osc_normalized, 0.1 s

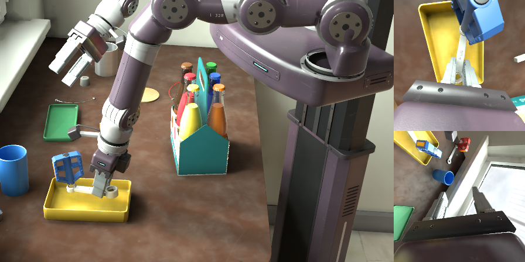R 487 -233 278, 76 22 -62, 52 37 77, 60. L 464 -71 52, 16 -17 -97, -72 -70 0, 19. Base. Camera 904 1074 951, -44 -73 -52, -87 49 6

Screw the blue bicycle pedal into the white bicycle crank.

[0.000, 0.000, 0.000, 0.000, 0.000, 0.000, -0.28, 0.004, -0.001, -0.051, -0.002, -0.004, 0.002, 0.99, 0.000, 0.000, 0.000]
